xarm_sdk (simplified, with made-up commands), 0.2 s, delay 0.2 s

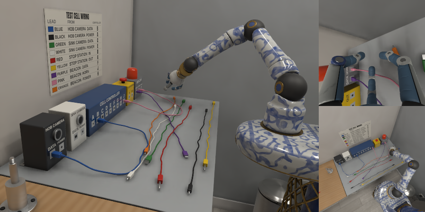R 613 -354 81, 53 -56 -63, -43 47 -77, 40, tips 0 -28 146, 24 14 147, -24 14 146. Base. Camera 313 1050 433, 23 -92 -32, -96 -26 7
arm.set_servo_cartesian([613.4, -353.5, 80.9, -129.3, 0.3, -137.0])
arm.set_gripper_position(239)
arm.move_thumb(0.0, -27.5, 146.4)
arm.move_index(24.4, 14.3, 146.7)
arm.move_middle(-24.4, 14.0, 146.4)
base.move(0.0, 0.0, 0.0)

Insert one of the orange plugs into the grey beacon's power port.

arm.set_servo_cartesian([574.0, -366.1, 59.5, -131.7, 0.0, -156.5])
arm.set_gripper_position(236)
arm.move_thumb(0.0, -27.6, 146.4)
arm.move_index(23.8, 14.2, 146.6)
arm.move_middle(-24.0, 14.4, 146.3)
base.move(0.0, -0.1, 0.0)
